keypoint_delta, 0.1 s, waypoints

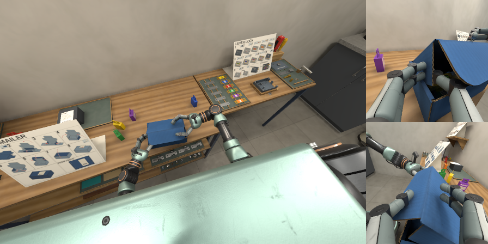R -40 606 324, -93 26 -27, -34 -23 91, 52, tips 0 -36 146, 12 34 146, -12 34 146. L -205 666 297, 26 7 96, 96 -5 -26, 0, tips 0 7 145, 12 -9 146, -12 -10 147. Base. Camera 770, 0 86 51, 100 0 0

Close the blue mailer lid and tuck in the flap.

R505502483491502520502499513t500501500i500500500m500500500 L495498501511501495512501497t500500500i500500500m500499500 B500501500
